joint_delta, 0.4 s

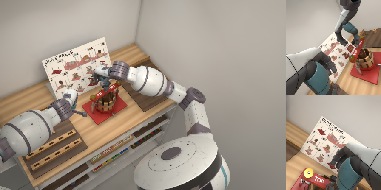R joints 64 45 -48 111 43 -88 47, 707 -195 241, 0 0 -100, 100 1 0, 58, tips 21 18 153, 33 96 154, 9 97 154. L joints 113 44 -110 118 53 -43 60, 652 17 260, 15 -9 -98, -81 56 -17, 38, tips 22 -28 153, 33 -87 154, 9 -87 154. Torso joints 558. Base. Camera -51 316 1430, 39 -45 -80, -60 -79 15

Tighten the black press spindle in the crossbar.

R517488504422529549411499t500501500i500500500m500500500 L500499500500499499501499t500501500i500500500m500500500 B500500500
